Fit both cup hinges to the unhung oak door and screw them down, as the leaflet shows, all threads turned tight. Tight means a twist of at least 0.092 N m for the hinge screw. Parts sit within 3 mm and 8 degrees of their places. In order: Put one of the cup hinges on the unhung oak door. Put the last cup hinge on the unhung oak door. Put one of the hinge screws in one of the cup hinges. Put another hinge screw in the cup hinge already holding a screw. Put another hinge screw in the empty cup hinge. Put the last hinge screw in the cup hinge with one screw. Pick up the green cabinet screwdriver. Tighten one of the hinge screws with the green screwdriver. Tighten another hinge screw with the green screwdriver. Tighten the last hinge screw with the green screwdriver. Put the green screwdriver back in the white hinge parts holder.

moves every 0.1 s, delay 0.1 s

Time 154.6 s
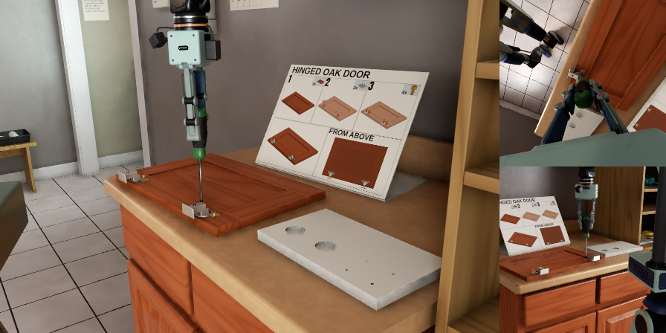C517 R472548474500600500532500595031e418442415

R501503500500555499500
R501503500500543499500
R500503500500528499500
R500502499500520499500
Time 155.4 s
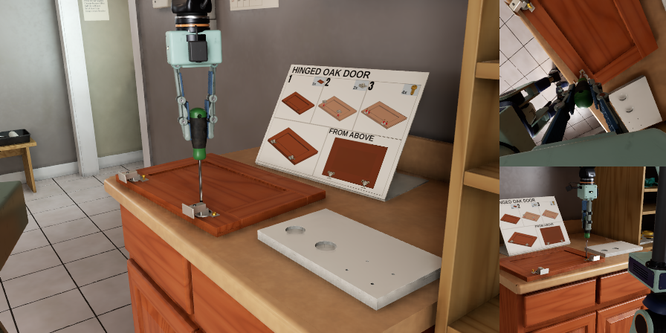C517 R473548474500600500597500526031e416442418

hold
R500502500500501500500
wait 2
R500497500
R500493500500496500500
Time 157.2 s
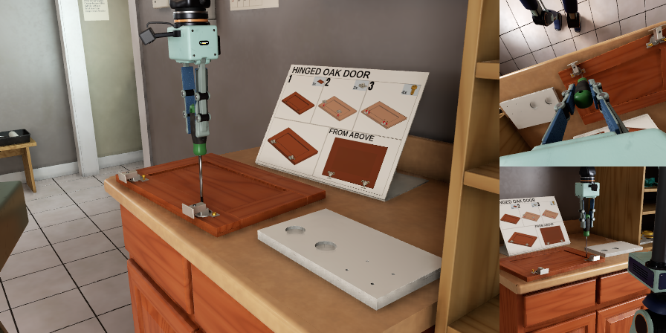C517 R472546473500600500437500578031e419441413

R500500500500443502500
R500500500500442501500
R500500500500443501500
R499499499500442501500
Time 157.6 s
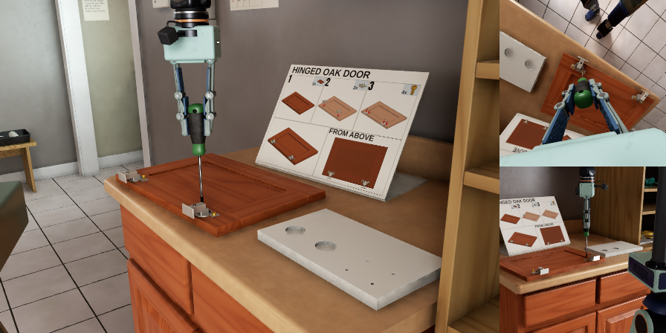C517 R472546474500600500400500504031e421442411

R500499499500442501500
R500500500500443501500
R499500500500443501500
R500500500500443501500
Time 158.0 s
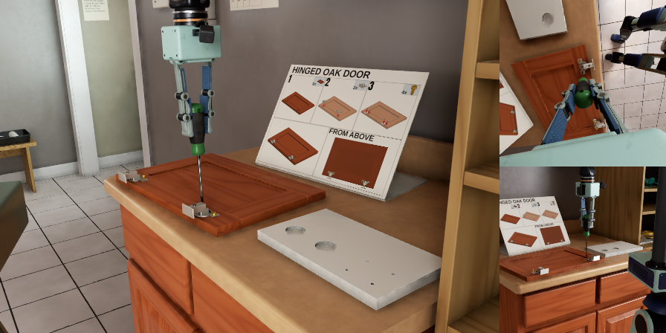C517 R472546473500600500432500427031e423442409

R500500499500444502500
R500500500500447502500
R500500500500466501500
R499500500500488500500
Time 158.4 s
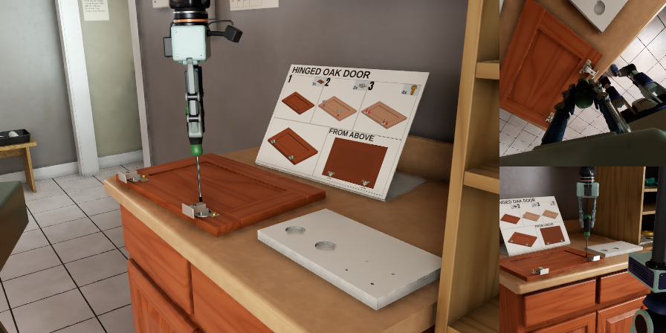C517 R472546473500600500509500400031e426442407

hold
hold
R500505500
R500510501500503500500
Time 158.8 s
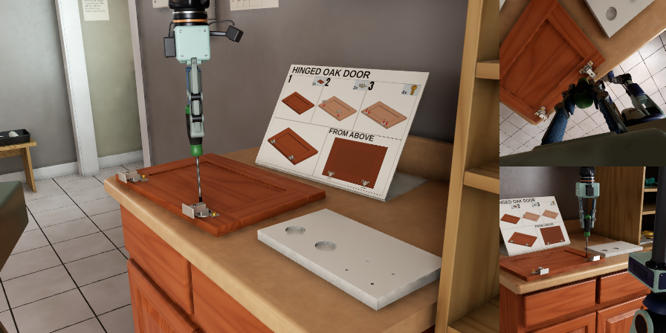C517 R472546473500600500519500402031e426442406

R500508501500520500500
R499503500500538499500
R499503500500547499500
R499503501500549499500
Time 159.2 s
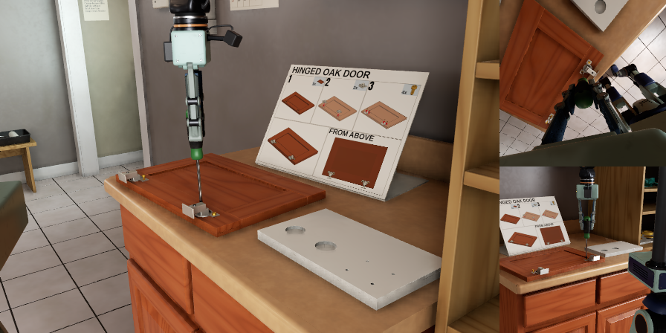C517 R472548473500600500491500400031e426443408

R499503501500549499500
R499503501500548499500
R499503501501544499500
R499503501501541500500
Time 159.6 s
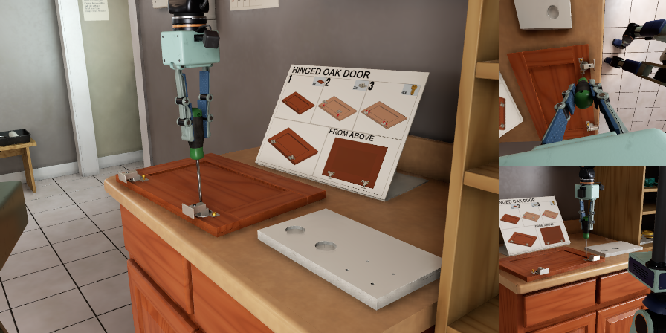C517 R471548474500600499428500431031e424442410

R500503501500539500500
R500503501500538500500
R499503501500537500500
R499503501500538499500
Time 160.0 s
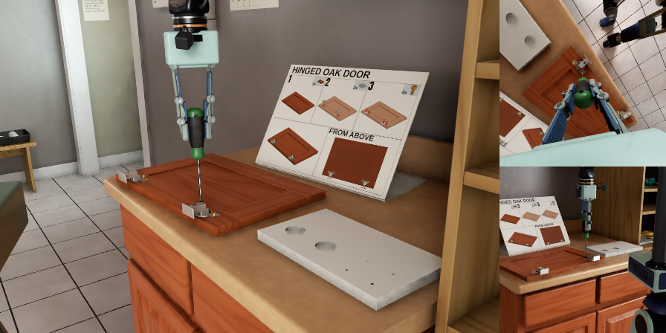C517 R471548474500600500402500482031e422442411

R499503501500538500500
R500503501501537500500
R500503500501527500500
R499503501500518500500
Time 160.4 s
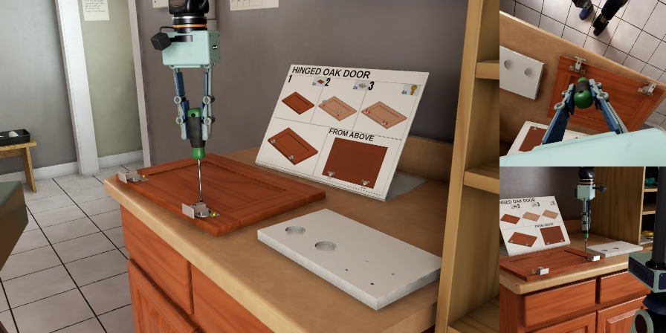C517 R471549474500600500407501536031e421442413

R499503501500514501500
R500503501501513501500
R499503500501513501500
R499503501501514500500
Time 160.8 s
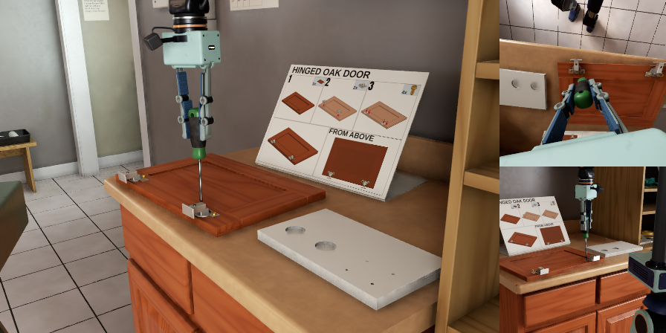C517 R472549474501600500418501557031e420442413

R499503501500523500500
R500503501501532500500
R500503501501537500500
R500503501501538500500
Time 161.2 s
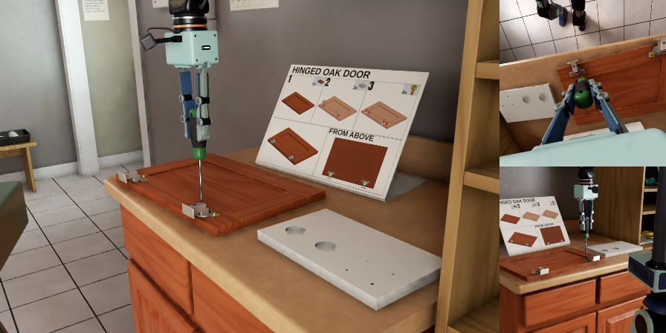C517 R472549475501600499441501580031e420442414

R500503501501538500500
R500500500500499500500
hold
hold
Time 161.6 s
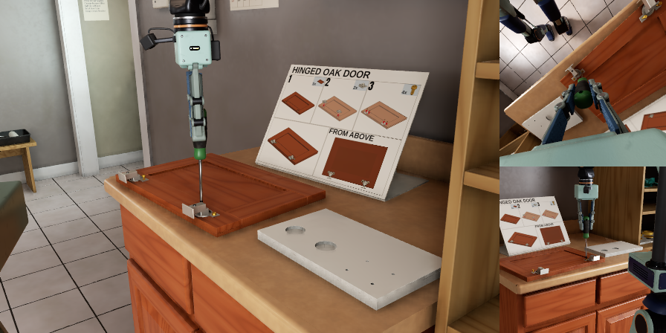C517 R472549475501600499470501595031e419442415

hold
hold
R500501500500513500500
R501502500500524499500
